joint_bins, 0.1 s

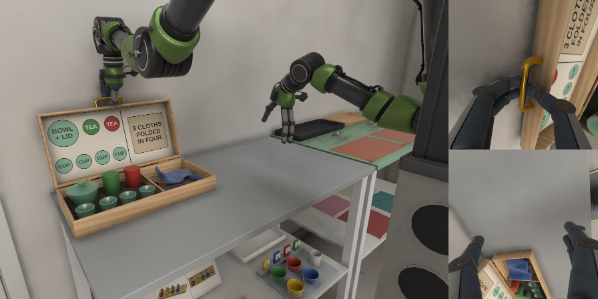R joints -9 -20 134 -19 -62 -154, 439 -203 1047, 26 0 -97, -93 26 -25, 126, tips 0 -75 145, 12 74 147, -12 74 147. L joints -1 49 58 0 -103 1, 835 210 1148, 70 0 -72, -72 -1 -70, 3, tips 0 11 145, 12 -10 146, -12 -10 146. Torso joints 768. Base. Camera -186 505 1290, 75 -58 -32, -62 -79 -1

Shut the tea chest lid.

128 128 128 128 128 128 255 128 128 128 128 128 128 128 128 128 128 127 130 128 127 128 0 128 128 128 128 128 128 128 128 128 128 128 128 128
